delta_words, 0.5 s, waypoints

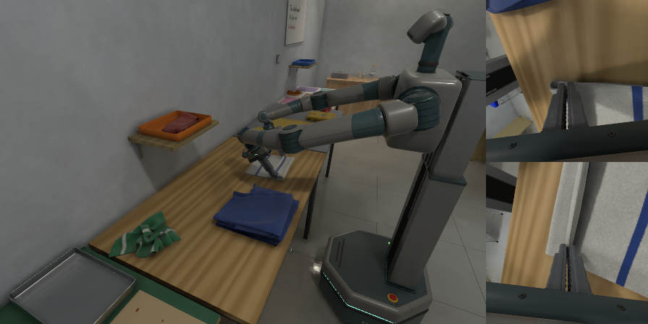R 242 692 1374, 47 82 -33, -79 56 26, 4. L 157 694 1142, 57 81 -11, -73 56 40, 4. Base. Camera 1479, 0 48 88, 100 1 0

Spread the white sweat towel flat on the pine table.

R down 1 tipright 1 close 3 L down 1 tipaway 0 open 1 B500500500
